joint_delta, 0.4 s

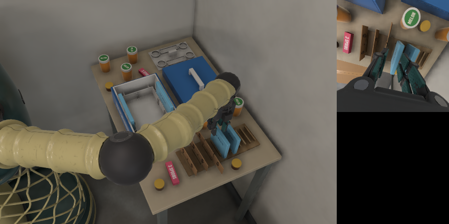R joints 127 49 38 90 -65 -69 -59, 795 -434 159, -1 0 -100, 100 -9 -1, 34. Torso joints 595. Base. Camera 278 -939 1161, 31 52 -79, 86 -51 0

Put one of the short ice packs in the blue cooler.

R489497502470502498477500 T501 B500500500
